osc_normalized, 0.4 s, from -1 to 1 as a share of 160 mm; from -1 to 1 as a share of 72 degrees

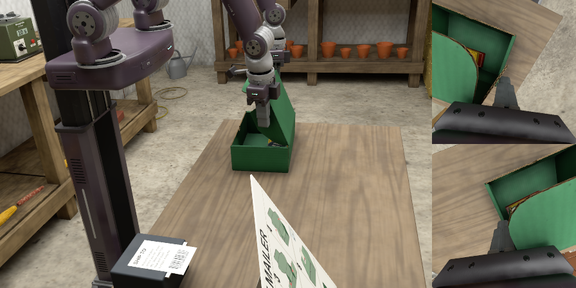R 477 -135 155, 1 11 -99, 17 98 11, 0. L 473 127 159, 1 -12 -99, -19 97 -12, 0. Base. Camera 665 -1202 640, -26 85 -45, 96 25 -8

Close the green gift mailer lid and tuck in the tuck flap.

[-0.009, -0.002, -0.032, 0.000, 0.000, 0.000, 0.89, -0.005, -0.002, -0.031, 0.000, 0.000, 0.000, 1.00, 0.000, 0.000, 0.000]
